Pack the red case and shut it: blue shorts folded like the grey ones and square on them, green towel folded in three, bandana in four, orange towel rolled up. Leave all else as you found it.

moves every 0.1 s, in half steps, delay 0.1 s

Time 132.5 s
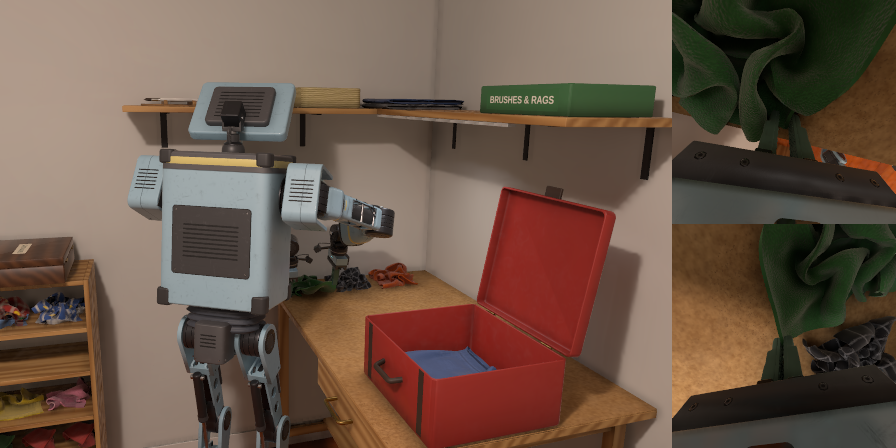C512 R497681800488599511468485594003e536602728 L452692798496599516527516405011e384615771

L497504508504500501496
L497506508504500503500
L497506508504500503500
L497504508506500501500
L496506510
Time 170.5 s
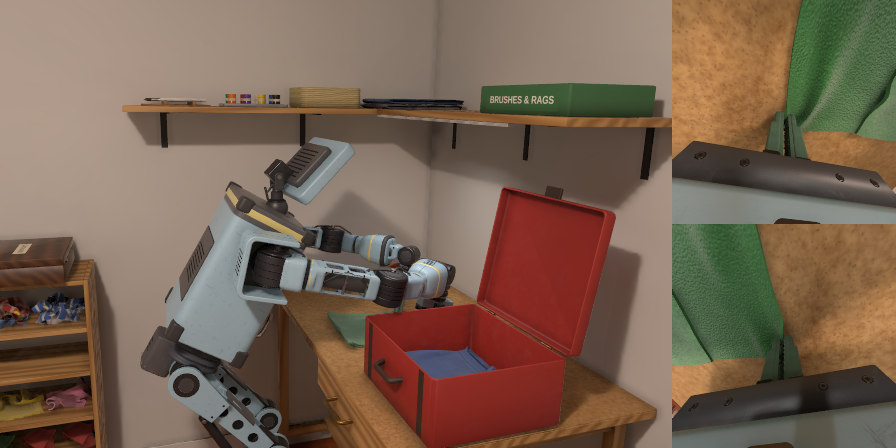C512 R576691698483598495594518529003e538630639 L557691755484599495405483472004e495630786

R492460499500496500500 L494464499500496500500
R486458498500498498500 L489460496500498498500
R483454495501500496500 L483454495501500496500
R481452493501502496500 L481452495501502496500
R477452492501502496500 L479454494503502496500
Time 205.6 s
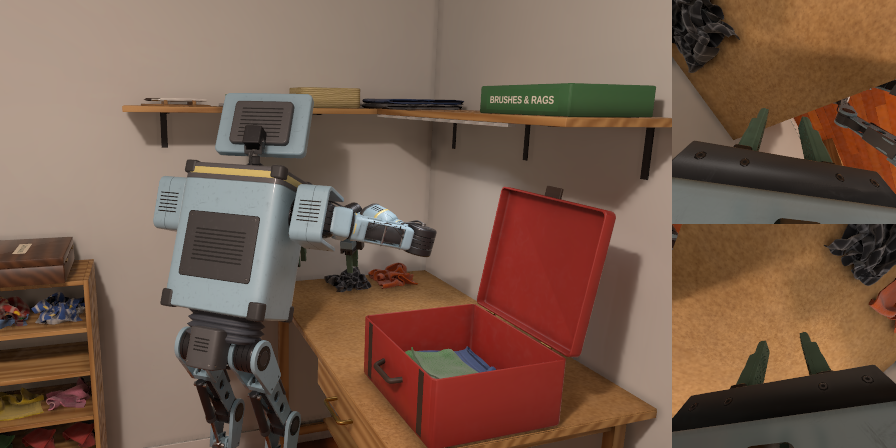C512 R515655765506598517534482592044e566611706 L466655783506598517466518408044e394616807

R528520574496470489500 L538528541494470489500e511498498
R528518576498470487500 L538526541494470489500
R526520575498468487500 L538528541494470489500
R528520576498468487500 L540526541494470487500
R528518576498470489500 L538526541494470487500
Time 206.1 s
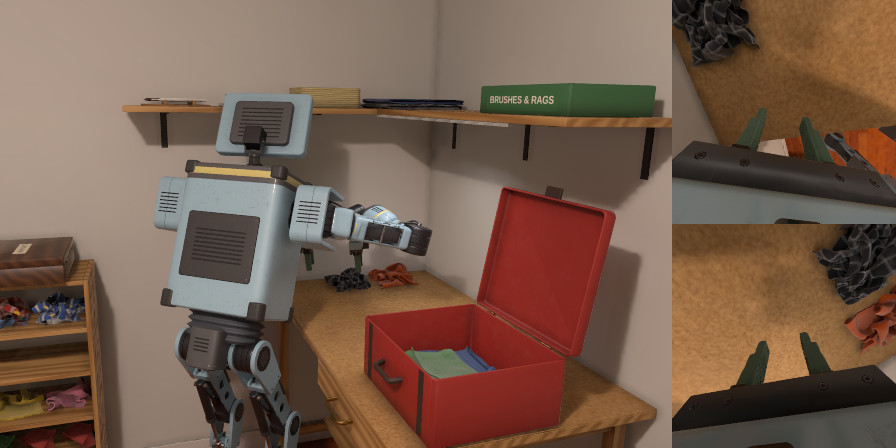C512 R523660782512598518504482598044e563612715 L477661792511598515495516401047e397618806

R528518576498470489500 L538528539494468489500
R528520576498468487500 L540528541494468489500
R528520576498468487500 L540528541494470489503
R527520578498470487500 L540528541494470487500
R527520578498470487500 L538528541494470487500
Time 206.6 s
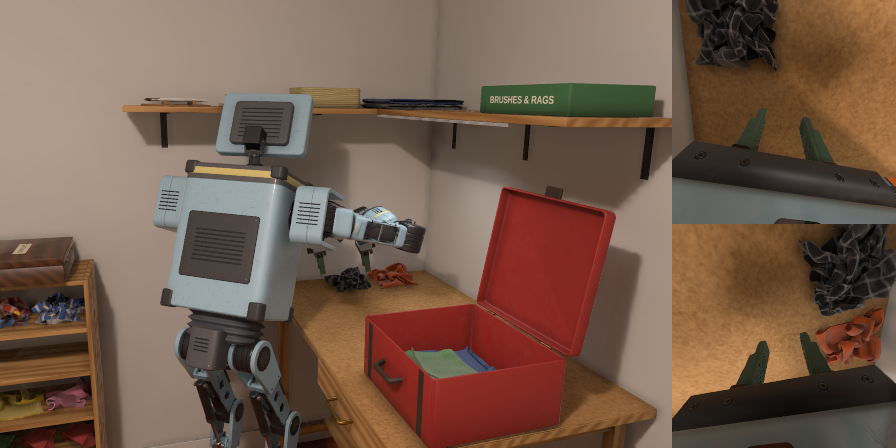C512 R531664800516596521474484595044e559612724 L488667800517597515524510404050e403622802

R526520575498468489500 L538528541494470489500
R524518571498472489500 L536526539494472489500
R516514549497482491500 L522518528495482491500
hold
hold
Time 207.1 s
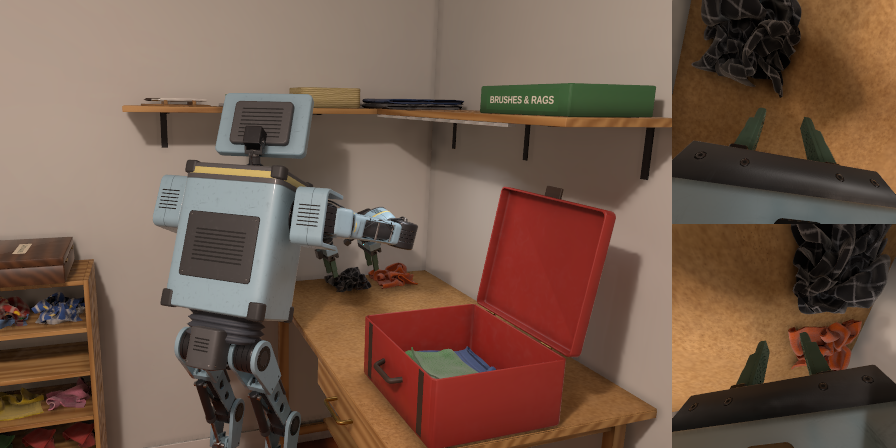C512 R537667814520595523453488587044e555612731 L496672806522596515545504411050e407625798

R496504511500500500500
R498506514498500502497 L500508512498498500495
R502518527489498506500 L511518516496494501500
R505528539482496513500 L523528522495488505496
R506532546479494517500 L529532523493486505500
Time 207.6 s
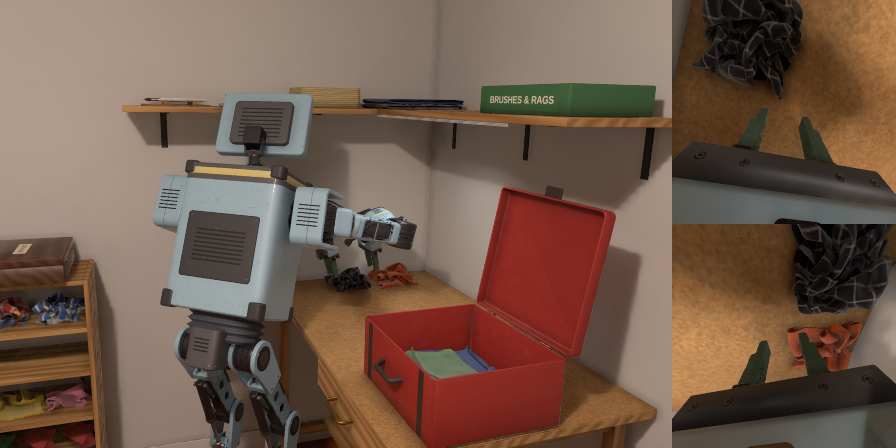C512 R538669816516597519452491587041e552613735 L498674807521597515548503413041e411625796

R506530546479494519495 L531530523493486505495
R505528543479494517500 L529530523495486505500
R505526541479494515500 L525528520495488503500
R501522531484496509500 L515522517496492501500
R499512518 L506512513
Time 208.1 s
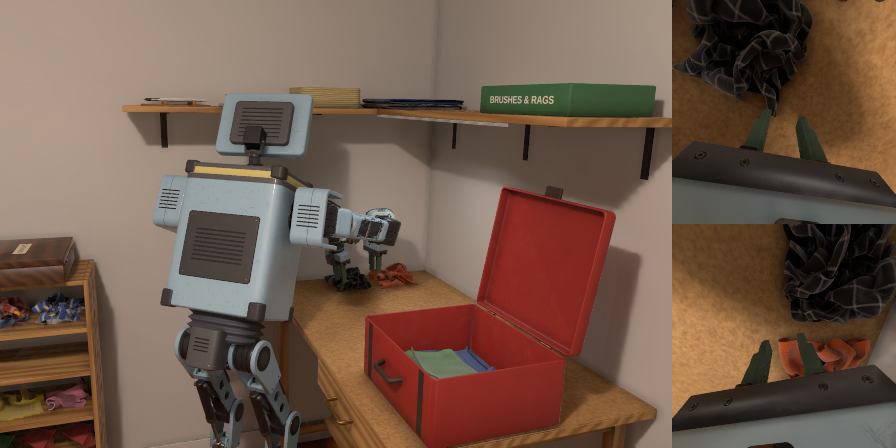C512 R540675825501600501448500586036e538612750 L506681810515598513559502419036e423622788

hold
R498504512500500500500
R496506511
R492518511 L498510512
R486534510 L496516513
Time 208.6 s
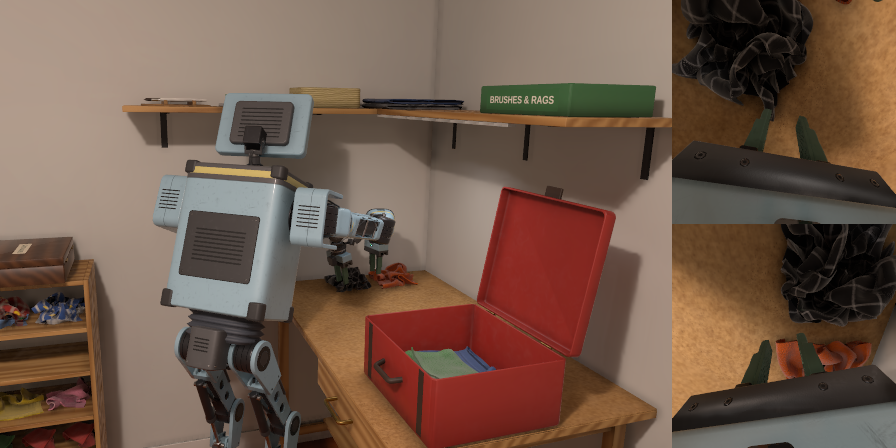C512 R540676825500600500448500586036e537613750 L506681810515598513559502419036e423622788

R482546509500500502500 L496520511
R482546509502500502500 L496522513
R486544510 L493526515
R492540513 L491530519
R493536515 L490532521
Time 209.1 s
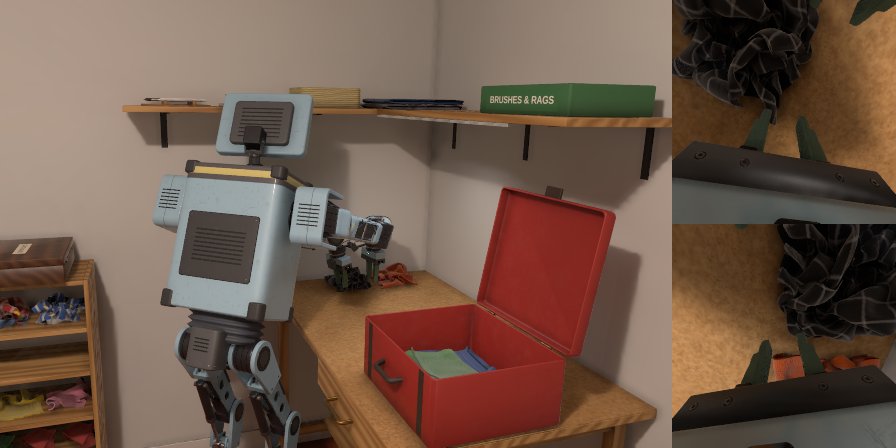C512 R537686825499600502448498586036e535618750 L505686812515598513559502419036e423624787

R495532515 L491530519
R496532513 L493528515
R498530510 L496526513
R498524510 L498520510
R499518508 L498512510
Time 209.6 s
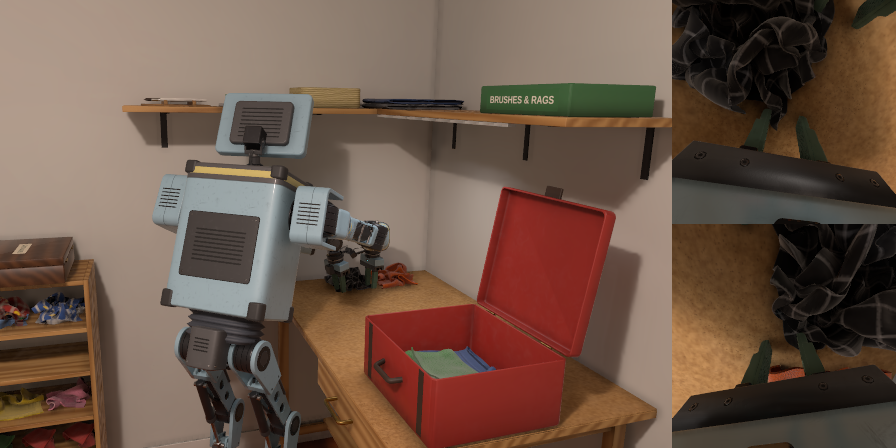C512 R536692826499600502448498585036e531620752 L504692813515598513559502419036e423626785

hold
hold
hold
R501510508 L498508510
R501510508500500500495 L498510510500500502496
R498510510 L496508511
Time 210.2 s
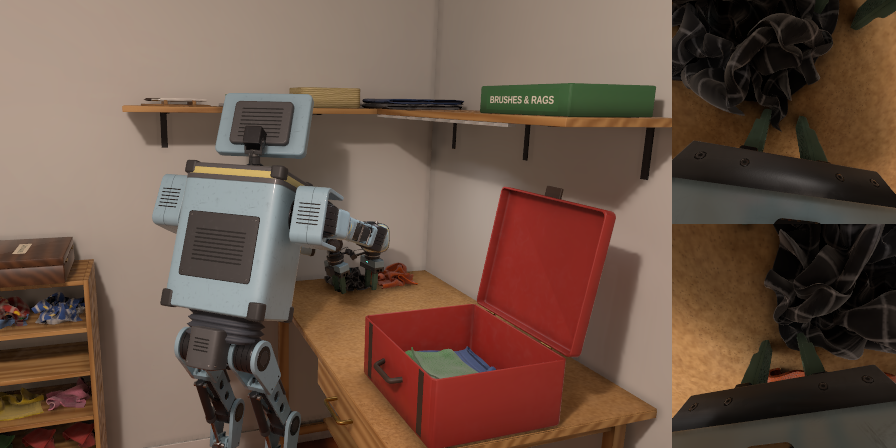C512 R536693826499600503448497585036e531620752 L504692813514598513559502419032e424626785

R496508511498500500491 L493508515500498500495
R496508513498500500500 L493508515500500500500
R496508513500500500496 L496508513500500502496
R496506513 L493508515
R498508514500500500495 L493508517502500500495
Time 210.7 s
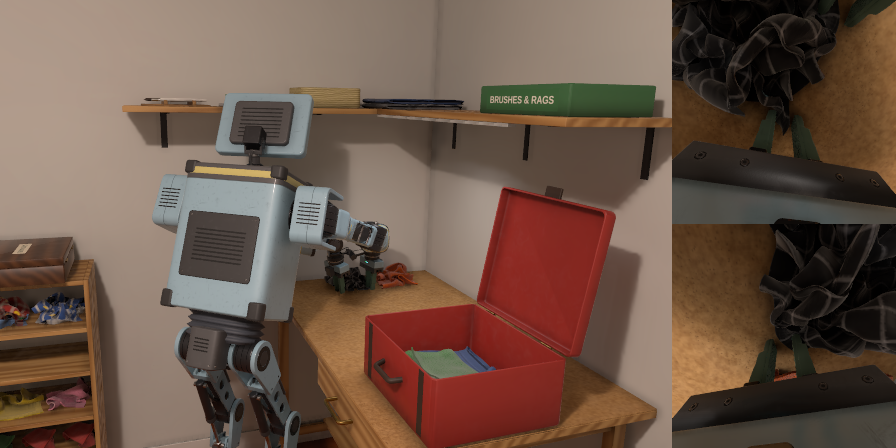C512 R536694827498600504448496585023e531620752 L504692814513598514559503419023e424626785

R496506513 L493508517502500500500
R496506513500500502496 L493508515500500502494
R496508513 L493508515500500502500
R496508513502500502495 L493508515502500502497
R495506515 L493508515502498502500
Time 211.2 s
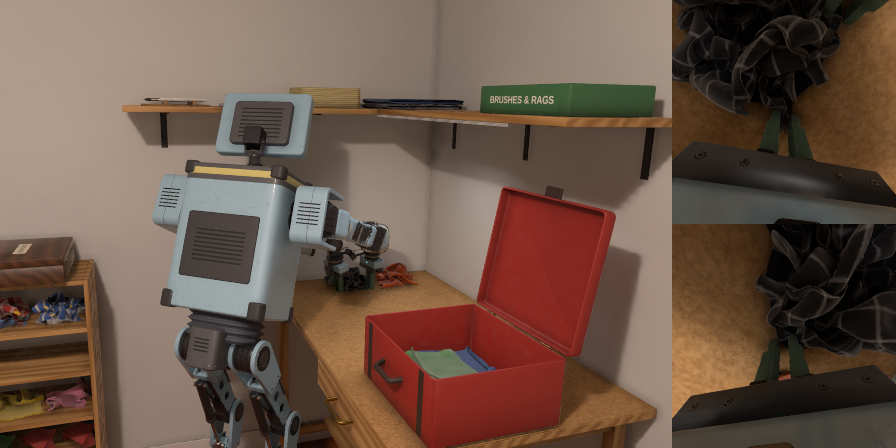C512 R535694828497600505448494585008e530620752 L503692815512598516559506419009e424626785

R495506515502500502495 L493508515504498503495
R495506515504500503500 L493508517505500505495
R496508511506500503500 L493508517505500505500
hold
L496508513
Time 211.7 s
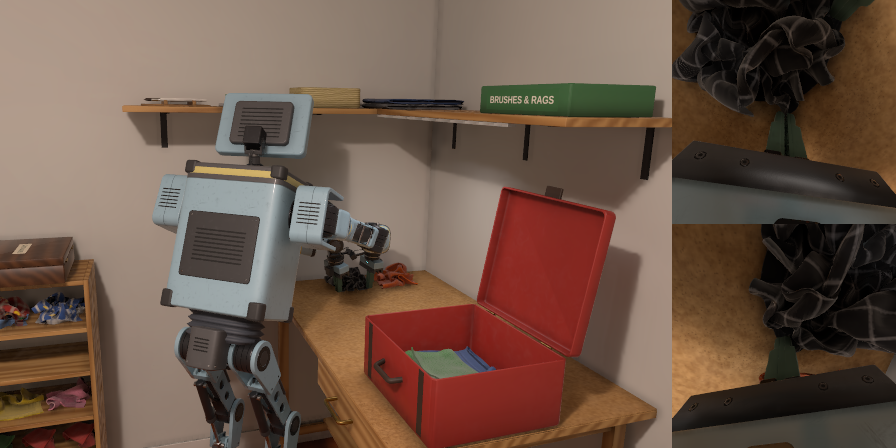C512 R535693829495599509448489585000e532621750 L502692816510598520559511420002e424626785

hold
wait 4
R498508510492500497500
R498508510487500494508
R498508510498500500500
R499508506513500506508
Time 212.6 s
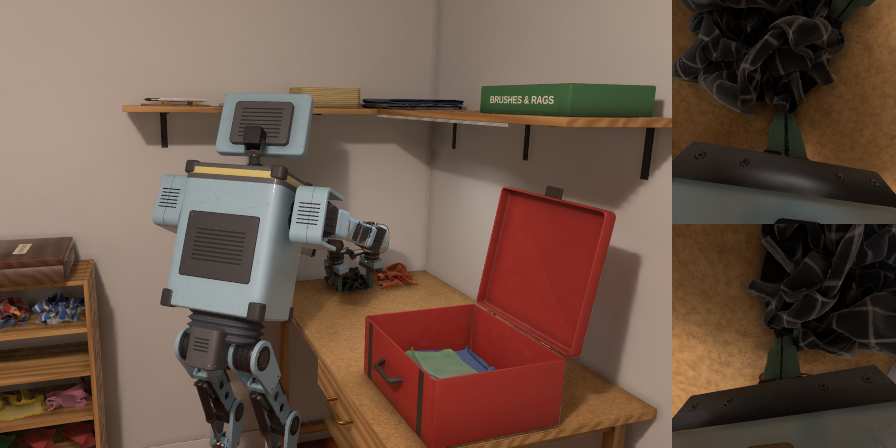C512 R534693829497600505448494585006e530620752 L502692816510598520559511420002e424626784

R504508503511500506500
R504506503502500502508
R504508501
R504508499494500499508
R504508501492500497500
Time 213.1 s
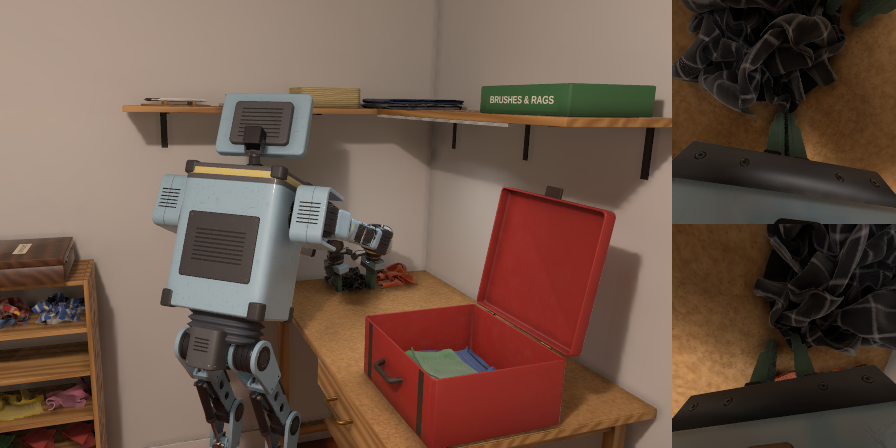C512 R535693827493599512448486585028e536622748 L502692816509598520559511420002e424626784

R504508501491500494504
R502508502489500494500
R499508506487500494500
R499508508487500494500
R498506510491500494500
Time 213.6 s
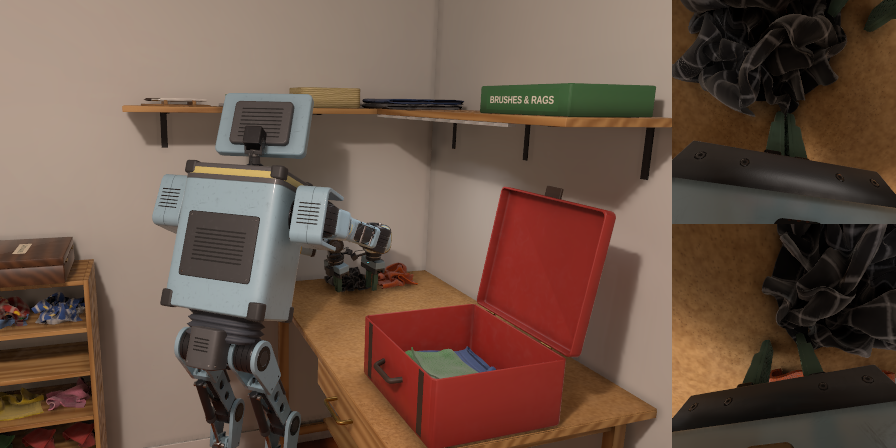C512 R536694825498600503448496585033e531620751 L502692816509598520559511420002e424626784

R499506508494500497500
hold
hold
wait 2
R498508510492500497500
R499506508489500494500
